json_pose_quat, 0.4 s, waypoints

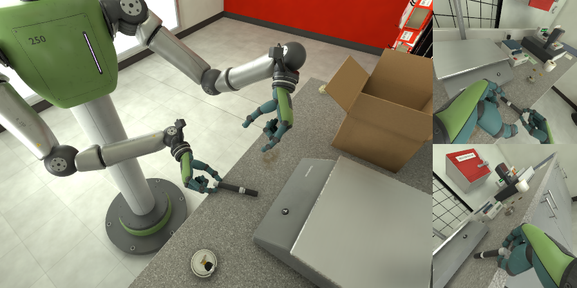R 571 185 8, 81 53 -25, 55 -84 0, 10, tips 16 30 123, 16 68 124, 6 43 73, -10 40 64, -21 40 57. L 595 302 159, -22 -70 -68, -97 8 23, 47, tips 15 -4 124, 15 -89 125, 6 -43 75, -10 -40 66, -21 -39 59. Camera 885 -30 597, -55 39 -74, 59 81 -2
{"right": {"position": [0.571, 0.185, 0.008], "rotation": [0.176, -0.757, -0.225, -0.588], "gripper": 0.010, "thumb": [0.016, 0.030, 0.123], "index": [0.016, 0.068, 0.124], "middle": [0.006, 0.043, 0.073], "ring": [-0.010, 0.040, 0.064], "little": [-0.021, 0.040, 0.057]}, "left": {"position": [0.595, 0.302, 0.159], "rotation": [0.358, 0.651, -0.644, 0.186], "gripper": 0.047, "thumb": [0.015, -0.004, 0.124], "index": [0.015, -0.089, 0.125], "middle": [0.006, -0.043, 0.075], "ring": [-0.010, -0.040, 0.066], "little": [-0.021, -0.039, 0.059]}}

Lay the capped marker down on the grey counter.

{"right": {"position": [0.571, 0.183, 0.010], "gripper": 0.022, "thumb": [0.015, 0.019, 0.125], "index": [0.015, 0.074, 0.126], "ring": [-0.010, 0.039, 0.065], "little": [-0.021, 0.039, 0.059]}}
